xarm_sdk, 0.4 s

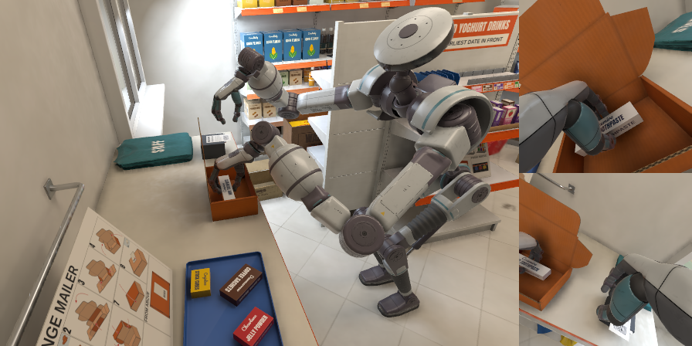R 771 -268 1015, 0 8 -100, 100 0 0, 30, tips 22 33 153, 30 83 155, 6 83 155. L 837 13 861, 17 0 -98, -98 -1 -17, 36, tips 22 -27 153, 30 -83 154, 6 -84 154. Base. Camera 916 999 1509, -18 -84 -52, -97 23 -3
right.set_servo_cartesian([771.4, -267.9, 1014.6, -179.9, -4.8, 90.1])
right.set_gripper_position(213)
right.move_thumb(21.6, 33.1, 153.1)
right.move_index(29.7, 83.3, 155.0)
right.move_middle(5.7, 83.3, 154.7)
left.set_servo_cartesian([836.6, 13.0, 860.7, -170.0, 0.0, -89.6])
left.set_gripper_position(256)
left.move_thumb(22.5, -27.4, 153.2)
left.move_index(29.6, -83.3, 154.4)
left.move_middle(5.5, -84.2, 154.4)
base.move(0.0, 0.0, 0.0)

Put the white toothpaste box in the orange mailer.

right.set_servo_cartesian([771.3, -268.0, 1014.8, -179.9, -4.7, 90.2])
right.set_gripper_position(219)
right.move_thumb(21.8, 33.0, 153.1)
right.move_index(29.7, 83.6, 155.1)
right.move_middle(5.8, 83.5, 154.8)
left.set_servo_cartesian([836.7, 14.3, 834.0, -169.9, -0.1, -89.5])
left.set_gripper_position(150)
left.move_thumb(23.5, -37.2, 151.3)
left.move_index(29.5, -77.7, 153.0)
left.move_middle(5.6, -81.9, 153.8)
base.move(-0.1, 0.0, 0.0)
